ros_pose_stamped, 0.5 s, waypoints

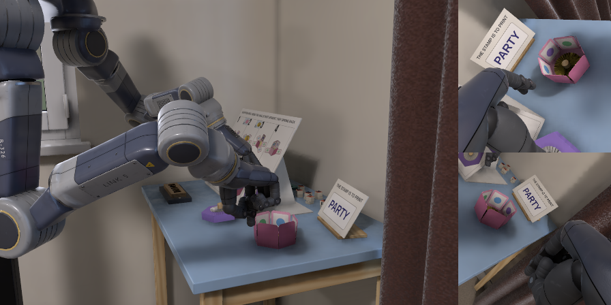R 453 -180 129, 18 18 -97, 69 68 26, 0, tips 21 44 80, 18 48 125, 6 43 74, -10 40 66, -22 39 60. L 447 133 120, -8 5 -100, -94 32 9, 96, tips 15 12 123, 23 -104 125, 7 -106 125, -10 -40 66, -21 -39 59. Base. Camera 372 -830 369, 7 98 -18, 100 -7 -2
right_pose: {position: {x: 0.4529, y: -0.1802, z: 0.1290}, orientation: {x: 0.381, y: 0.915, z: 0.120, w: 0.050}}
right_gripper: {position: 0.0000}
right_thumb: {thumb_x: 0.0208, thumb_y: 0.0443, thumb_z: 0.0804}
right_index: {index_x: 0.0175, index_y: 0.0481, index_z: 0.1246}
right_middle: {middle_x: 0.0060, middle_y: 0.0433, middle_z: 0.0742}
right_ring: {ring_x: -0.0103, ring_y: 0.0399, ring_z: 0.0657}
right_little: {little_x: -0.0222, little_y: 0.0391, little_z: 0.0596}
left_pose: {position: {x: 0.4467, y: 0.1331, z: 0.1195}, orientation: {x: 0.580, y: -0.813, z: -0.046, w: 0.018}}
left_gripper: {position: 0.0960}
left_thumb: {thumb_x: 0.0155, thumb_y: 0.0123, thumb_z: 0.1230}
left_index: {index_x: 0.0235, index_y: -0.1042, index_z: 0.1248}
left_middle: {middle_x: 0.0066, middle_y: -0.1062, middle_z: 0.1252}
left_ring: {ring_x: -0.0099, ring_y: -0.0398, ring_z: 0.0661}
left_little: {little_x: -0.0212, little_y: -0.0393, little_z: 0.0595}
base: {forward: 0.0000, left: 0.0000, turn_left: 0.000}

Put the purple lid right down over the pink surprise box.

right_pose: {position: {x: 0.4532, y: -0.1806, z: 0.1284}, orientation: {x: 0.381, y: 0.915, z: 0.118, w: 0.053}}
right_thumb: {thumb_x: 0.0206, thumb_y: 0.0444, thumb_z: 0.0799}
right_index: {index_x: 0.0175, index_y: 0.0473, index_z: 0.1246}
right_middle: {middle_x: 0.0062, middle_y: 0.0440, middle_z: 0.0749}
right_ring: {ring_x: -0.0103, ring_y: 0.0399, ring_z: 0.0656}
left_pose: {position: {x: 0.4374, y: 0.1556, z: 0.1150}, orientation: {x: 0.339, y: -0.940, z: -0.033, w: 0.008}}
left_thumb: {thumb_x: 0.0154, thumb_y: 0.0125, thumb_z: 0.1232}
left_index: {index_x: 0.0235, index_y: -0.1053, index_z: 0.1247}
left_middle: {middle_x: 0.0066, middle_y: -0.1064, middle_z: 0.1252}
left_ring: {ring_x: -0.0100, ring_y: -0.0399, ring_z: 0.0658}
left_little: {little_x: -0.0208, little_y: -0.0394, little_z: 0.0597}
base: {forward: 0.0004, left: 0.0005, turn_left: 0.000}
